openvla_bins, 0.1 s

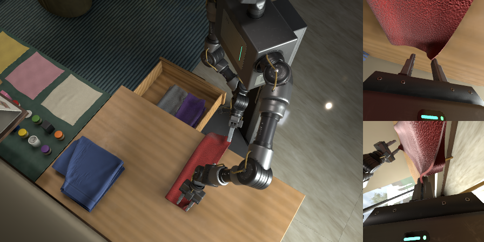R 246 96 1804, -28 96 -8, 14 12 98, 3. L 9 392 1631, -43 75 50, 79 58 -20, 41. Base. Camera 2482, -3 -45 -89

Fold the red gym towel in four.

128 128 128 128 128 128 6 130 126 123 128 128 128 96 128 128 128
